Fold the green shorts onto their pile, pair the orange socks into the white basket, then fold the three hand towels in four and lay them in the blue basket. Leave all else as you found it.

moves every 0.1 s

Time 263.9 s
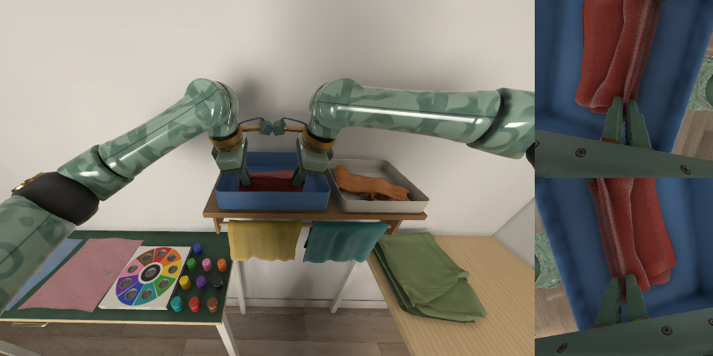C535 R523574345480595524502476597008e595523294 L490574345520595523498524403006e420551301 E500534

R501510497 L499510498498500500500
R500507498499500500500 L499508498
R500505499 L499505499
hold
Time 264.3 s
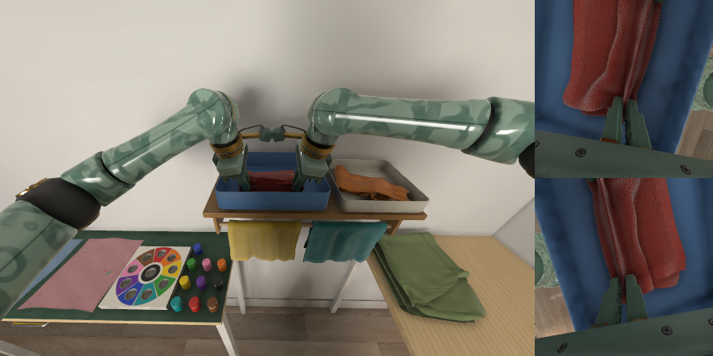C535 R523577344480595522501478597008e595525295 L490577344521595522498523403006e420553301 E500534

L500501499
hold
hold
R500501499499500500514 L499500500499500500516
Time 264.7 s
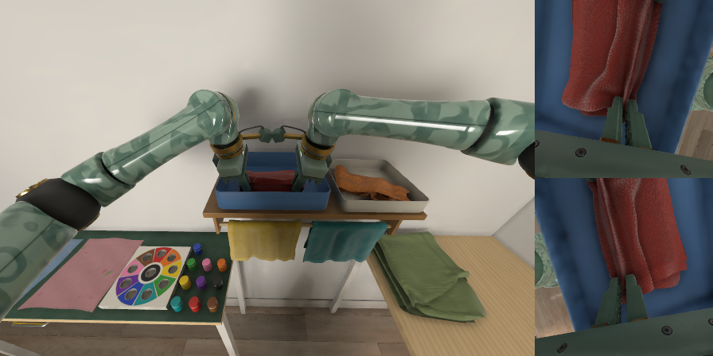C535 R523578344480595522501478597008e595525295 L490578344520595522498523403006e420553301 E500534

hold
L500500500
R500499500
hold
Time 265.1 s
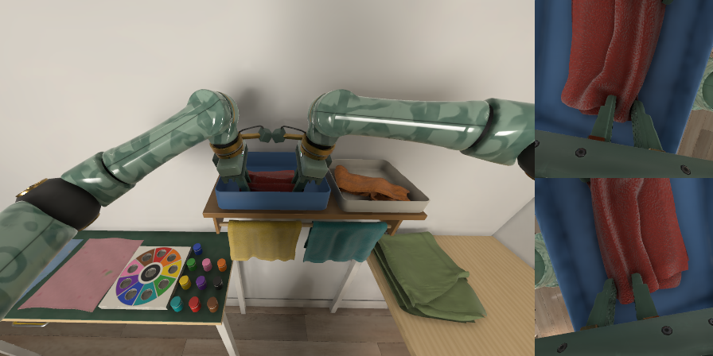C535 R523578344480596521501479598022e595525295 L490578344521596521498522402022e420553301 E500534

hold
R500500500
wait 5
R500500500
hold
hold
hold
R500500499 L500500499499500500500
R500500498498500500500 L500500498498500500500
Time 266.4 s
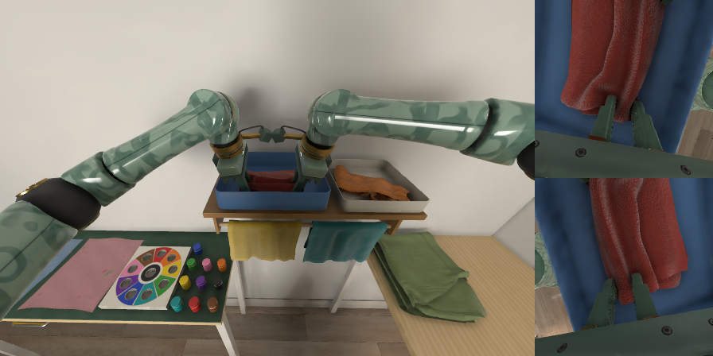C535 R523578344480596521501478598022e595525295 L490578344521596521498522402022e420553301 E500534

R500500497497500500500 L500500497497500501500
R499499496496500500500 L500500496496500500500
R500498495495500500500 L500499496495500500500
R500497495494500500500 L499497495494500500500
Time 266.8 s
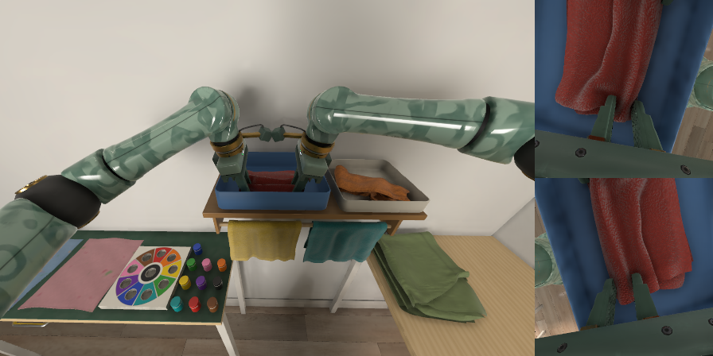C535 R523578342480597516501484599022e594525295 L490578343520597515498516401022e421551301 E500534

R500495496 L500495496
R501492497 L500492497
R501485498501500500500 L499485498501500500500
R502478499503500500500 L498477499503500500500
